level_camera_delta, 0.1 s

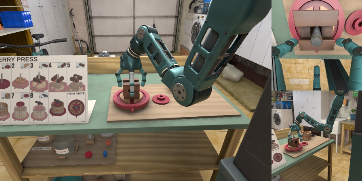R -20 330 651, 0 100 0, 90 0 -44, 102, tips 0 -60 152, 52 30 153, -51 30 152. Base. Camera 458, 0 47 88, 100 0 0

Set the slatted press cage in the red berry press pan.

R500494500500500500506t500495500i504502500m495503500 B500500500
